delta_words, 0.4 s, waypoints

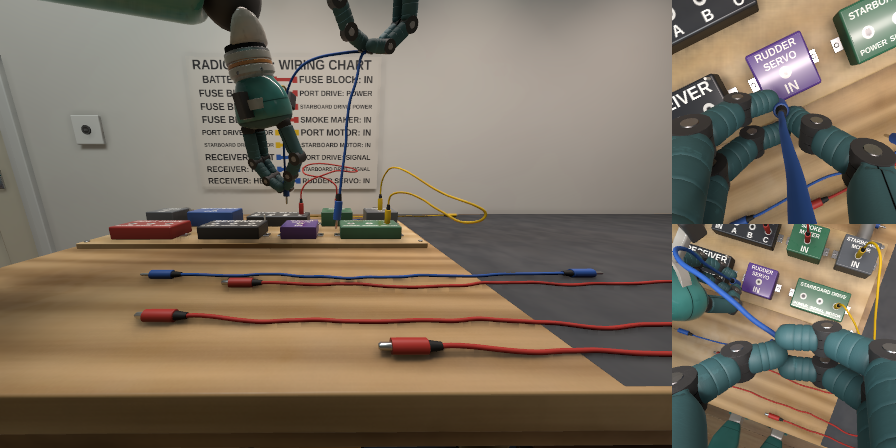R 38 -157 341, -22 91 35, 93 8 36, 0, tips 0 -7 130, 12 3 131, -12 3 131. L -87 13 381, 17 95 26, 88 -3 -47, 0, tips 0 8 145, 12 -12 147, -12 -2 144. Base. Head 0 13. Camera 125, 0 22 98, 100 0 0

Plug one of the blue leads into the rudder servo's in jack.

R left 5 down 13 cw 2 tipleft 1t500505497i500496498m500496498 L left 5 down 13 away 1 tipaway 0t500492496i500512495m500501499 B500500500
